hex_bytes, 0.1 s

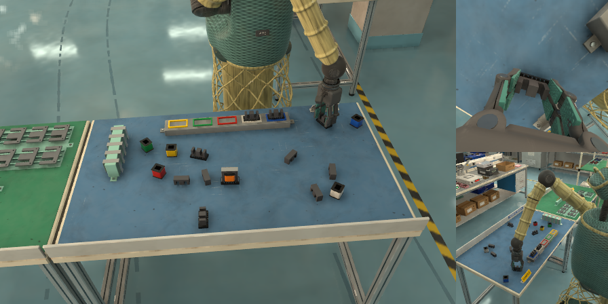R 355 988 1197, 0 100 -1, -50 1 87, 54. Base. Camera 1027, -3 70 71, 100 4 0

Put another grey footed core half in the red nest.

85B83672980080179D9A3800800800
